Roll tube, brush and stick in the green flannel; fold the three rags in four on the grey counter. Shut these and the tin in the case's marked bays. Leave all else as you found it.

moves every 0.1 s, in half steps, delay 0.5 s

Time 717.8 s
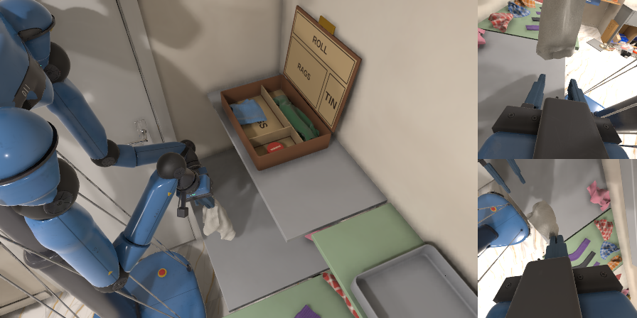C549 R467716389532594512595468498001e406705331 L453766423533540415407500464047e373705437

R494500498511534504500
R494500498511534504500
R496502499511534504500
R496502499511534504500
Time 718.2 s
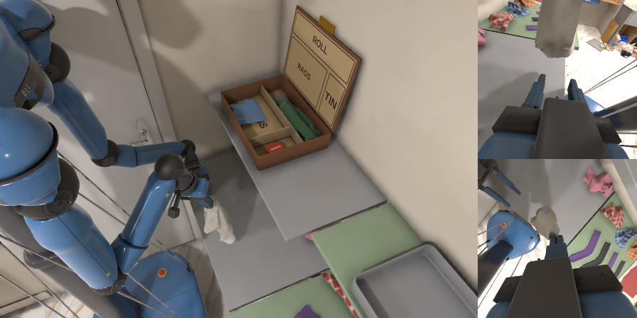C549 R466716389532594513592472471001e405705330 L453766423533540415407500464047e373705437

R494500500511532504500
R494500500511532504500
R494502498513534505500
R494502498513534505500
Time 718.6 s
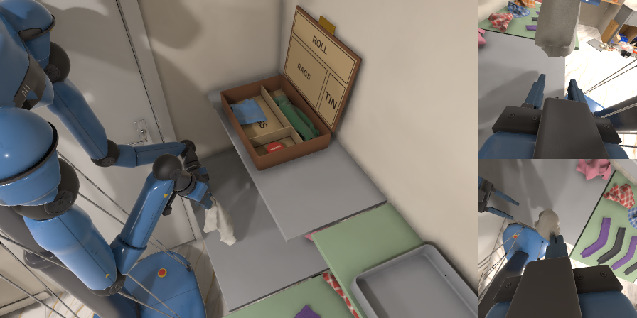C549 R465716388532594512582479446001e404705329 L453766423533540415407500464047e373705437

R494500500511534504500
R494500500511534504500
R494502500511534504500
R496502500511532504500
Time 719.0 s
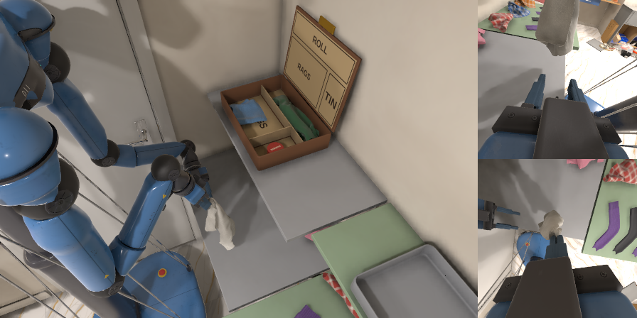C549 R464716388532594512566487426001e404705328 L453766423533540415407500464047e373705437

R496502499511530504500
R496502499509526504500
R496500499506520502500
R498500499504514501500
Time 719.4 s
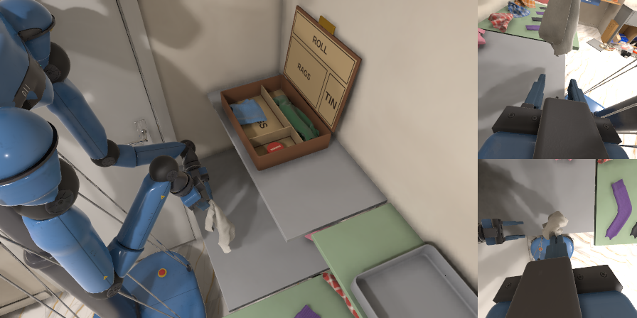C549 R463717388532594512544497411001e403704327 L453766423533540415407500464047e373705437

hold
hold
hold
hold
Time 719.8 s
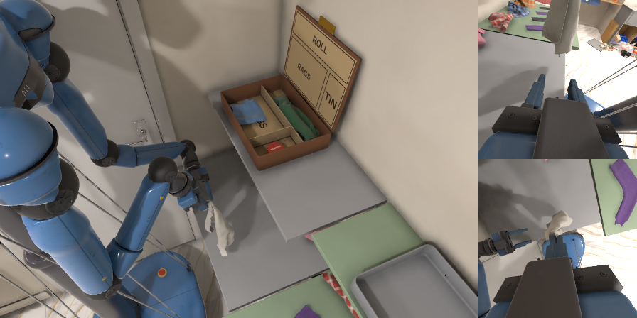C549 R462717388532594512524504403001e402704326 L453766423533540415407500464047e373705437

hold
hold
hold
hold
